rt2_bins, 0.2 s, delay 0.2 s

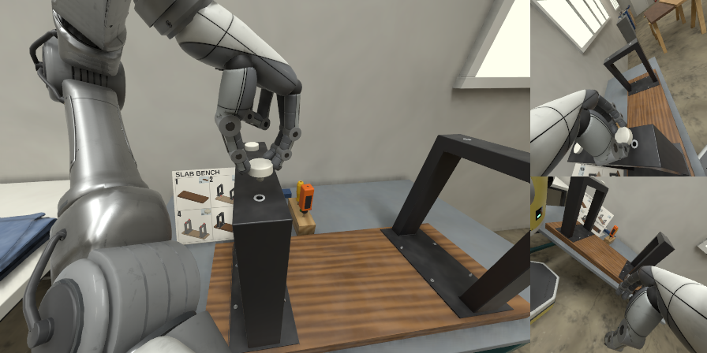R 336 -456 1011, 0 0 -100, 59 81 0, 68, tips 12 8 134, 24 93 135, 7 93 135, -12 94 131. L 259 213 1168, 1 5 -100, -98 22 0, 24, tips 15 -27 134, 26 -67 135, 7 -67 135, -11 -47 60. Base. Head 45 30. Camera 116 63 1262, 61 61 -50, 71 -71 0

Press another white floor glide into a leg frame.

0 128 128 128 128 128 128 87 128 128 128 128 128 128 128 128 128 128 128 128 128 129 121 128 128 128 231 128 128 128 128 128 128 128 128 128 128 128 128 128 128 128 128 128
